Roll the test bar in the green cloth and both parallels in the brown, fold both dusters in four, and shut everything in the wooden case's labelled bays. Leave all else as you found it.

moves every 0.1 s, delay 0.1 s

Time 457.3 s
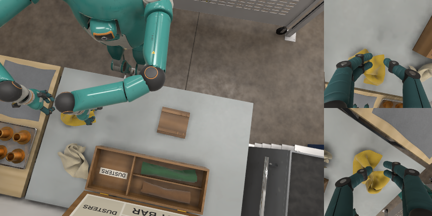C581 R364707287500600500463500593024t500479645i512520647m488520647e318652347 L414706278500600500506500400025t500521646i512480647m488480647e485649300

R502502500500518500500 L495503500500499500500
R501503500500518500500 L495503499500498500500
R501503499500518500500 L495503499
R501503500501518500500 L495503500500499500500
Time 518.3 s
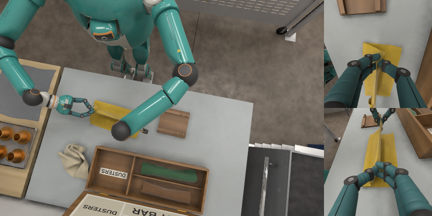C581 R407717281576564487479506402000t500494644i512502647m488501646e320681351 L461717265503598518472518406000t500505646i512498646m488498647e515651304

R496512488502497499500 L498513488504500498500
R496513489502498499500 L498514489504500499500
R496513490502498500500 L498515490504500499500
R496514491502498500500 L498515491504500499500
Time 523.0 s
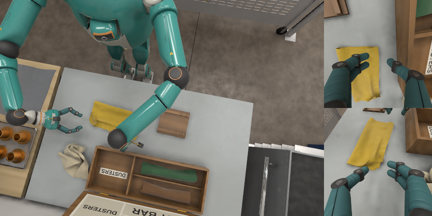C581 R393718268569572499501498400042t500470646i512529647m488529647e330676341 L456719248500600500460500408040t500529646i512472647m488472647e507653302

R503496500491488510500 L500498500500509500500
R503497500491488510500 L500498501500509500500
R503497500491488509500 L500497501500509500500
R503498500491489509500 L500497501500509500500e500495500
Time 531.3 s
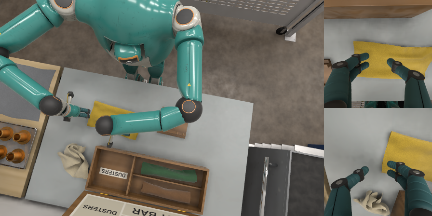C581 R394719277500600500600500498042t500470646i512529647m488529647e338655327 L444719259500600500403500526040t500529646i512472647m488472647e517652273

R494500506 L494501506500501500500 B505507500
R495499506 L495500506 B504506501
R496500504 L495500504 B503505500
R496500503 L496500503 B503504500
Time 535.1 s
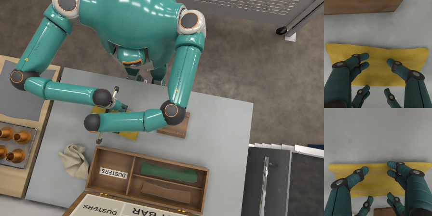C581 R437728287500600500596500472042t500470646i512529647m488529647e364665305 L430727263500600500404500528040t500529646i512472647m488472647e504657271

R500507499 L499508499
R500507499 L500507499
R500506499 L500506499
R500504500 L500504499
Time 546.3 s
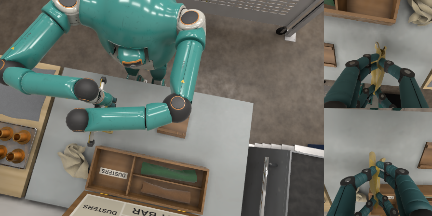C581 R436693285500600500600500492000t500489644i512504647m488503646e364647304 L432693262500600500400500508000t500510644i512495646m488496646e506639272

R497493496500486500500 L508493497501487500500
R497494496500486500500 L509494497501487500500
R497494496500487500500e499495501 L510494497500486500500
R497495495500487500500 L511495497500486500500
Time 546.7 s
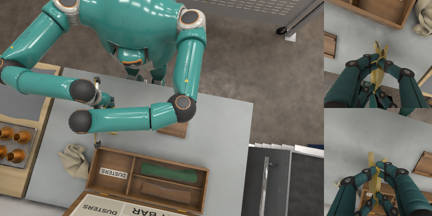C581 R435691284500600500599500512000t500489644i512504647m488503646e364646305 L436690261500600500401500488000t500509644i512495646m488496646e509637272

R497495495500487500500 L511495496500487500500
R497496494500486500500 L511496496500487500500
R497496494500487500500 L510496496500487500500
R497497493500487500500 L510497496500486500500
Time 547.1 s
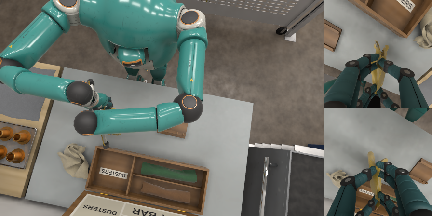C581 R433688281500600500595500532000t500489644i512504647m488503646e363645305 L441688259499600500405499468000t500509644i512495646m488496646e513636272

R497497493500487500500e499493502 L510497496500486499500
R498498493500486500500e499487503 L510497496500487499500
R498497493499486500500e500490502 L509497496500487500500
R498497493499487500500 L509498496500486501500
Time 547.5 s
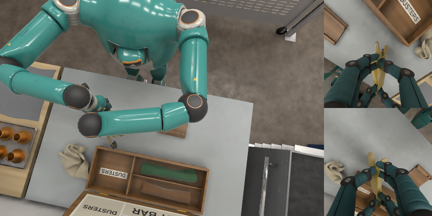C581 R432687278500600500586500550000t500489644i512504647m488503646e363642306 L445686258500600500413500450000t500509644i512495646m488496646e517634272

R498497492499487500500 L508498495500486500500
R498497490499487501500 L507497495499487500500
R498498489499487501500 L507497494499487500500
R498497489499487501500 L508498494499486501500
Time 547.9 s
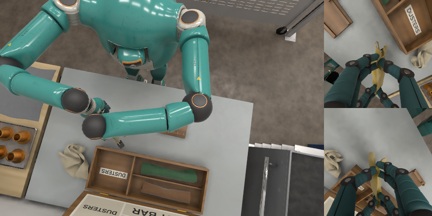C581 R432686274500600499575501566000t500489644i512504647m488503646e364642305 L448685256499600499425499434000t500509644i512495646m488496646e520633272

R498498488499487501500 L507499494499486501500
R499498486499486501500 L507498493499486500500
R499498485499486500500 L507498493500486500500
R498497484499487500500 L507499493500487500500
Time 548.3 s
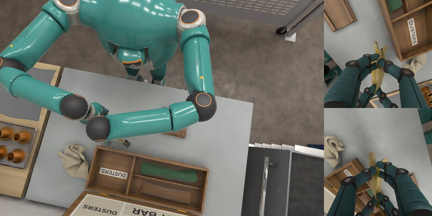C581 R431685269499600498560502580000t500489644i512504647m488503646e366642304 L450684254499600498440497420000t500509644i512495646m488496646e523632272

R498498484499487501500 L506499492499487500500
R499498483499487501500 L506498492499486500500
R499499482499487501500 L506499492499486501500
R499499481499487501500 L506500492499487501500
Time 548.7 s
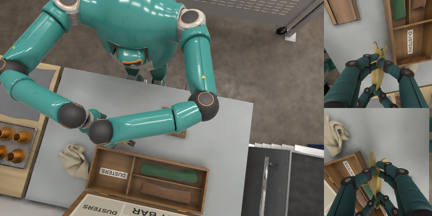C581 R431684261499600497543503590000t500489644i512504647m488503646e369643302 L452683251499600497457496410000t500509644i512495646m488496646e524631273

R499499480499487501500 L506500492499487500500
R499499482499488500500 L505500493499488500500t500478487
R499500485499490500500 L504500494499490500500e501495501
R499500488499493500500 L503500495500493500500
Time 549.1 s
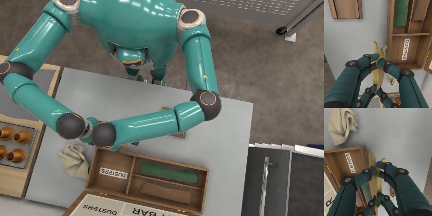C581 R431684254499600496525504597000t500489644i512504647m488503646e373643300 L454683248499600495475495403000t500509644i512495646m488496646e526631273

R499500492499496501500 L502500496500495500500
R499499496 L502500498
Re499496502
hold
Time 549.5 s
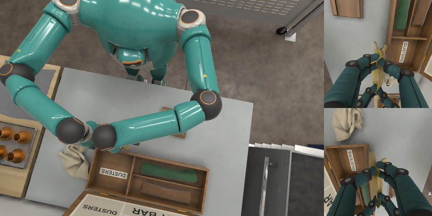C581 R431684251499600495519505598000t500489644i512504647m488503646e374643299 L455683247499600495481495402000t500509644i512495646m488496646e526629273

hold
hold
hold
hold
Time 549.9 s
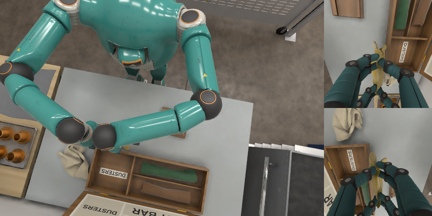C581 R431684251499600495519505598000t500489644i512504647m488503646e374642300 L455683247499600495481495402000t500509644i512495646m488496646e526629273

hold
hold
hold
hold
R498502497499500500500 L500503497
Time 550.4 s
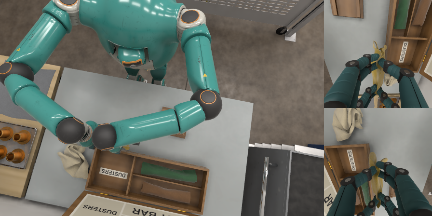C581 R431684251499600495519505598000t500489644i512504647m488503646e374642300 L455683247499600495481495402000t500509644i512495646m488496646e526629273

R497505493 L500506493499500500500
R496509488498501500500 L499510488498500500500
R495511485 L498512485498500500500
R494512484498501501500 L497513484498501500500
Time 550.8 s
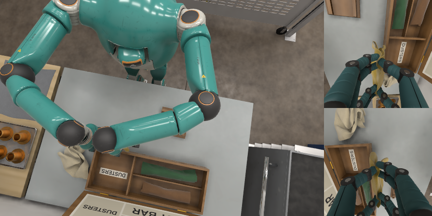C581 R430686247499600493519507598000t500489644i512504647m488503646e375643299 L454685243498600493481493402000t500509644i512495646m488496646e525631273

R494512485497501501500 L498513485498501500500
R495512485 L498513484497500500500
R495513485497501500500 L498513484497500500500
R494513484497501500500 L498514484
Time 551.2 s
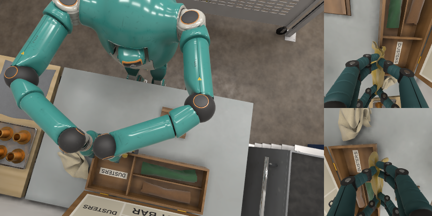C581 R429691242498600491519509598000t500489644i512504647m488503646e376646298 L453690237498600490481490402000t500509644i512495646m488496646e522634272

R494513484497501501500 L498514484498500500500
R495512484497501501500 L498514484497500500500
R495513484497500501500 L499513484497500500500
R495513484497501501500 L499513485497501500500
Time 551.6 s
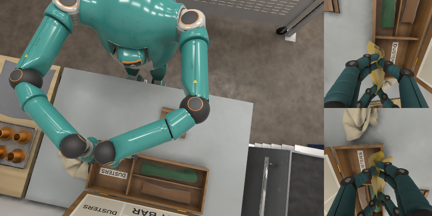C581 R427696234498599487519514597000t500489644i512504647m488503646e378649298 L451696230498599487481487403000t500509644i512495646m488496646e519637271

R495513484497501501500 L498514484496501501500
R495513484496501501500 L499514484496500501500
R495513485496501501500 L499513484496500500500
R495513485496501500500 L498513484497500500500
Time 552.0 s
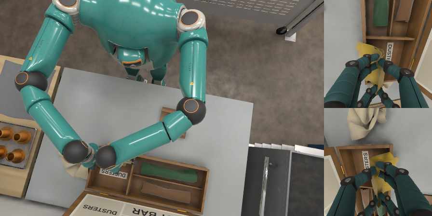C581 R426702227497598482519518597000t500489644i512504647m488503646e381651296 L450701223496598482481482404000t500509644i512495646m488496646e517641271

R495513485496501500500 L498514485497500500500
R495514485496500501500 L499515485496500500500
R495514486496500501500 L499515486496500501500
R496515486496501501500 L499516486496500501500
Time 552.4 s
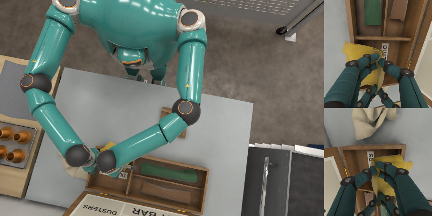C581 R424707222496597478519522596000t500489644i512504647m488503646e383654296 L449706218496598478481478404000t500509644i512495646m488496646e514644270

R496516487496501501500 L499516488496501500500
R496517488497501501500 L499517488497501500500
R496516489497501501500 L499517488497500501500
R496516489496501501500 L499518488496500501500
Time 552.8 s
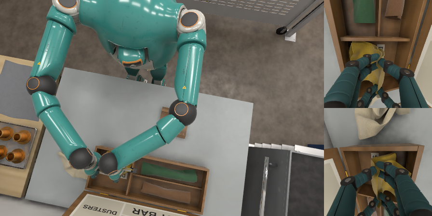C581 R423714216495596473519527594000t500489644i512504647m488503646e385658295 L448713212495596473481473406000t500509644i512495646m488496646e511648270

R495517488496501501500 L499518489496500500500
R496517488496501500500 L499517489497500500500
R496516488496501500500 L499517487497500500500
R496516487497500501500 L499517487497500500500
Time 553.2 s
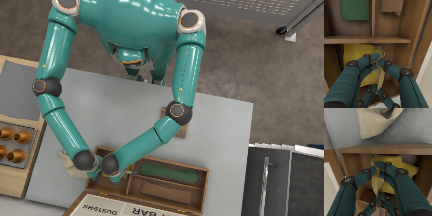C581 R422721211494595468519532593000t500489644i512504647m488503646e388662295 L447720207494595469482468407000t500509644i512495646m488496646e509653270

R495516487497500501500 L499516487497501500500
R495514488497501501500 L499513488497501501500
R496511490497501501500 L499512490497500500500
R497508492 L500509492
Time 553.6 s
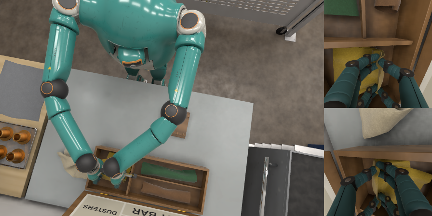C581 R421727206493593465518536592000t500489644i512504647m488503646e393666294 L446726202493593465482464408000t500509644i512495646m488496646e505658271

R497505495498501500500 L500506495498500500500
R497503497 L501503497
hold
R498501499
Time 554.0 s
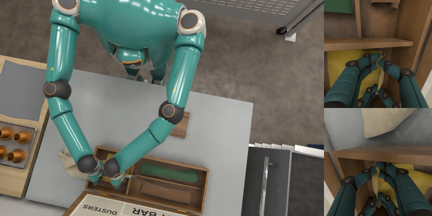C581 R421729204493593463518538591000t500489644i512504647m488503646e395667294 L445728200493593463482462409000t500509644i512495646m488496646e503660272

hold
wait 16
R497501498t500523488i500478488m500482490 L501501498
R497501497t500516492i500486492m500490494 L501501497t500485492i500511494m500511494
R497502497t500503498i500502497m500504498 L501502497t500499498i500497498m500497498
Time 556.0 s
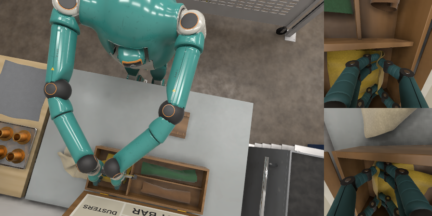C581 R421729204493593463518538591000t500489644i512504647m488503646e395667294 L445728200493593463482462409000t500509644i512495646m488496646e502660272

R497502496499501501500t500493501i500513499m500514500 L500502497t500509501i500488500m500487500
R497501496t500490502i500514499m500514501 L500502496499501500500t500511502i500486501m500486501
R498500496t500489502i500513500m500513501 L499501497t500511502i500488502m500488501
R500500496t500495501i500506500m500508501 L499501497499500500500t500505501i500495501m500495501
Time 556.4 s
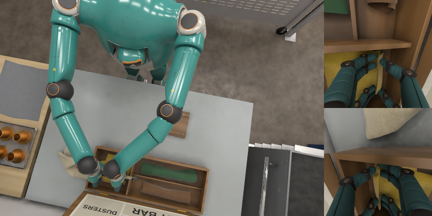C581 R420729202492592462518538591006t500487644i512510646m488511645e397667294 L445728198493593463482462409006t500513644i512489645m488489645e501661272

R500501497499500500500t500499500i500501501m500505501 L499501497499500500500t500501500
R500501497t500501500m500504501 L499501497
R498502496m500503501 L499501497499500500500
R499502496499500500500 L499502497
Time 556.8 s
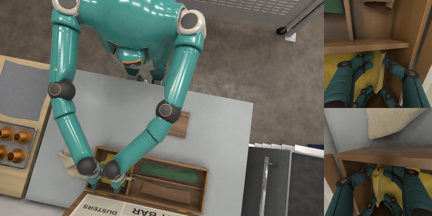C581 R420729201492592461518539590022t500480645i512518647m488519646e399667294 L445729197493592461482461410021t500520645i512482646m488482647e500662273

R499502496m500502502 L499502496499500500500
R499502498499500501500m500501502
R500502499 Li500499501
hold
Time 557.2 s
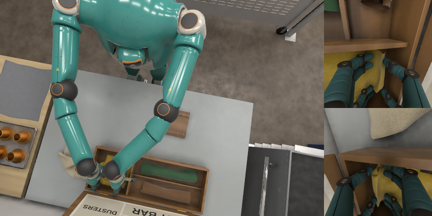C581 R419729200492592460518540590021t500480645i512518647m488519647e401667293 L445729196493592460482460410020t500519645i512482646m488482647e498662273

R500502499
hold
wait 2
R501499498 L500497498i500498501
R501494498 L499492497
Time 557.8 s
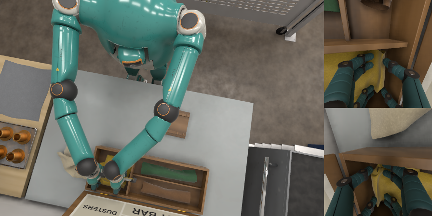C581 R419729200492591460518541590020t500480645i512518647m488518647e401667293 L445729196493592460482460410020t500519645i512483646m488482646e498662273

R501488498 L499486497500500501500
R500483498m500500499 L499481498
R501481499501500499500m500498499 L500479499i500501499
R501480500 L500480500501500500500
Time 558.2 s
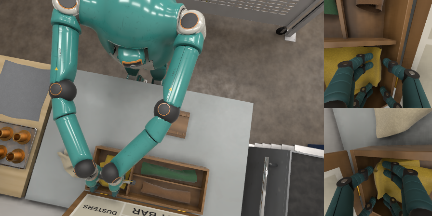C581 R420723199492591460518541590021t500481645i512518647m488520647e401665293 L444722195492591460482459410021t500519645i512481647m488482647e498659273

R501480501501500500500 L500481500
R500480501501500500500 L501481501502500500500
R500481502502500500500 L501481503
R500482504502500500500 L501481504502500499500
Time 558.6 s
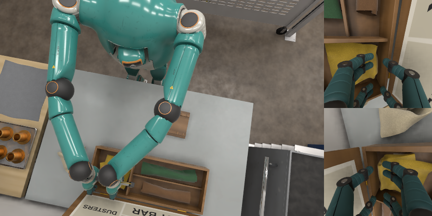C581 R420715199492592462518539590020t500481645i512518647m488518647e401660293 L444714195492592462482461410020t500519645i512482646m488482647e499655273

R501481507502500500500e493486500 L501482506502500499500
R501483508503500499500e491487500 L501483508502500499500
R501485508e492490500 L502484508502500500500
R502489508502500500500e492494501 L502489508502500500500
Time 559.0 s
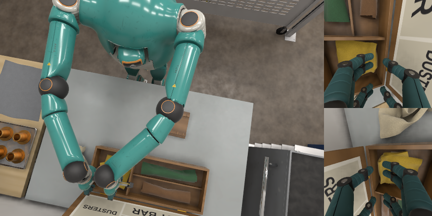C581 R420707202493593465519536592020t500481645i512518647m488518647e398655293 L445706198493593464481464409020t500519645i512482646m488482647e501649272

R501489506 L501490506501500500500
R501495505 L501495504
L500497502501500500500
hold
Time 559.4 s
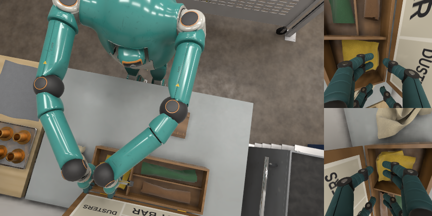C581 R421704204493594466519535592020t500481645i512518647m488518647e395653293 L445702200493594466481465408020t500519645i512482646m488482647e504647272

R500500500 L500501500
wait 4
L500501500
hold
hold
hold
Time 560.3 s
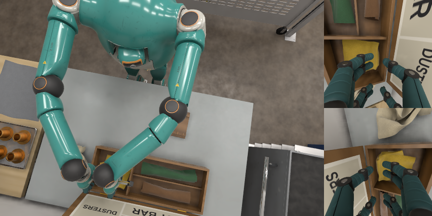C581 R421703204493594466519535592020t500481645i512518647m488518647e395653293 L445702200493594466481466408020t500519645i512482646m488482647e503647272

R501504501t500505500i500494500m500494500 L500504501t500495500i500504500m500505500
R503508502 L501508503
R503513503t500505500i500494500m500494500 L503514503499499500500t500495500i500504500m500505500
R504516504499500500500t500505500i500494500m500494500 L504516503t500495500i500504500m500505500
R503519503t500505500i500494500m500494500 L503518503499500500500t500495500i500504500m500505500
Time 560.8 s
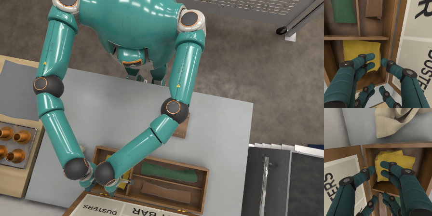C581 R422706205493594466519535592010t500485645i512512647m488513647e394654293 L446706201493594466482465408012t500515645i512486646m488486647e505648271

R503518502499500500500t500505500i500494500m500494500 L502518503499500500500t500495500i500504500m500505500
R503519502499500500500t500505500i500495499m500494499 L501519502498500500500t500495500i500504500m500506500
R501519501499500500500t500505500 L501519501t500495500i500504500m500506500
R500519500t500503499i500496499m500497499 L501519500i500505500
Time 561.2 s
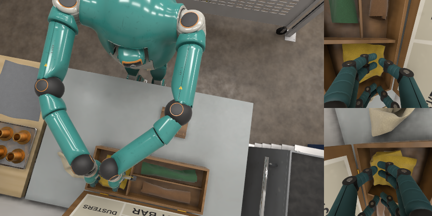C581 R423714206493593465519536591000t500491645i512506647m488506647e392659293 L447713202493593464482463409001t500509645i512490646m488492647e508651270

R500519499t500510495i500490496m500491496 L500519499i500505500
R500518499t500519489i500484492m500484492 L499518499t500494497i500504498m500506497
R500518499t500520488i500484491m500483491 L499518499t500486493i500509495m500511494
R500516500t500513493i500490495m500490495 L500516500t500479488i500514492m500516491
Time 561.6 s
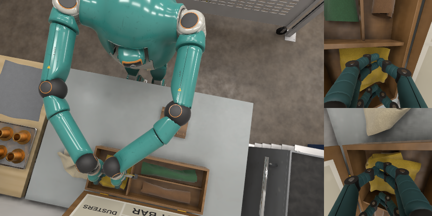C581 R423722206493593464519537591000t500496644i512502646m488502645e393663294 L447722202493593463482463409000t500506645i512495646m488496647e507656271

R500514500t500506497i500495498m500495498 L501514500t500483490i500512494m500514493
R500511500t500499500i500501500m500501500 L500510500t500491495i500506497m500508496
R500507500t500498500i500501500m500501500 L500507500t500498499i500501500m500503499
Lt500501500i500499501m500501500
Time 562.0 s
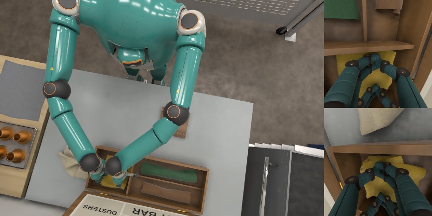C581 R423729206493593464518536591000t500495644i512502646m488502646e394667294 L447728202493593463482463409000t500502643i512497645m488497646e507659271

Rt500509496i500492497m500493497 Lt500501500i500499501m500501500
Rt500518490i500485493m500486493
Rt500522486i500482490m500483490
Rt500521487m500483491
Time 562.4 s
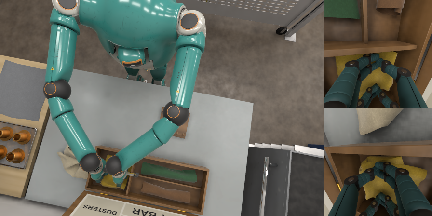C581 R423729206493593464518537591000t500496643i512501645m488501645e395667294 L447728202493593463482463409000t500504644i512495646m488496646e507659271

hold
L500501500m500501500
R500501499t500513492i500489494m500489494
Rt500507496i500494497m500494497 L499502499i500501500
R500500500t500501499i500499499m500499499 Lm500501499
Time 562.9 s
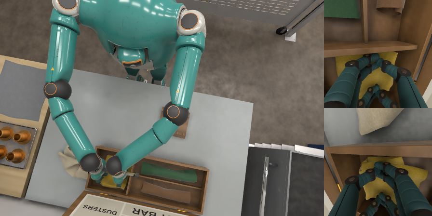C581 R423729206493593464518537591000t500498643i512500645m488500645e395667294 L447729202493593463482463409000t500504644i512495646m488496647e507660271

Rt500510495i500492496m500493496 L500501499
Rt500519488i500484491m500485491 L501501500
R500501500t500520487m500484491 L500501500
Rt500519488i500484491
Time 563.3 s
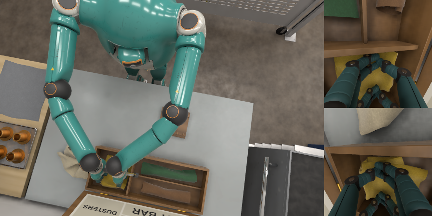C581 R423729206493593464518537591000t500498642i512500645m488500644e395667294 L447729202493593463482463409000t500504644i512495646m488496646e506660271

Rt500518489i500484491
Rt500516491i500486492m500486493 L500500500
Rt500518489i500484491m500485492
R500500502 L501501502
R501501503i500485491 L501501503
R501501505t500513492i500488494m500489494 L501502504
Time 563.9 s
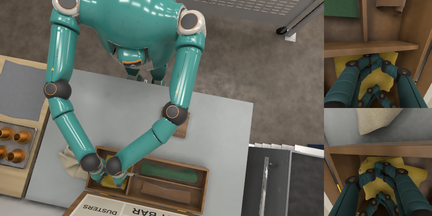C581 R423730206493593464518537591000t500499642i512500645m488500644e394667294 L447729202493593463482463409000t500504644i512495646m488496646e506660271

R501501506t500518488i500484491m500485491 L501502506t500490495i500507496m500509496
R500502506 L501502507t500481489i500514493m500516492
R501502507t500518489 L501501507t500477486i500517491m500519490
R501502507 L501501507m500519490
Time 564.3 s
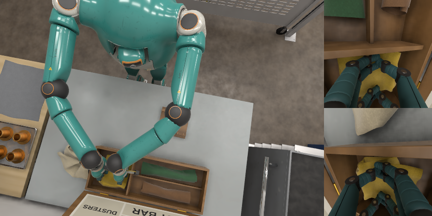C581 R424730208493593464518537591000t500499642i512499645m488500644e392668295 L447730204493593463482463409000t500502643i512497645m488498646e509660270

R501501507m500485492 L501501506m500518490
R502501506 L501502506
R501501506 L502502506
R501502505 L502502505
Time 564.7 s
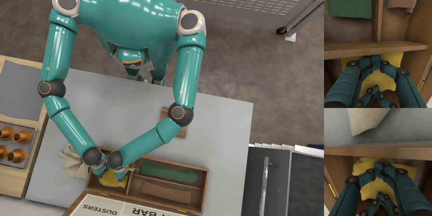C581 R424731211493593464518537591000t500499642i512499645m488500644e388668295 L448731207493593463482463409000t500500643i512498645m488499645e511659270

R501502504 L501502504
L500502503
hold
hold
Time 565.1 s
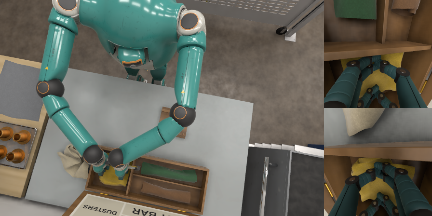C581 R424731213493593464518537591000t500499642i512499645m488500645e387668296 L448731208493593463482462409000t500500643i512498645m488500645e512659270

Li500514492
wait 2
R500501501 L500501501
R500501502 L501502502
R500501503 L501502503501500500500
R500501504501500500500 L501502503502500500500
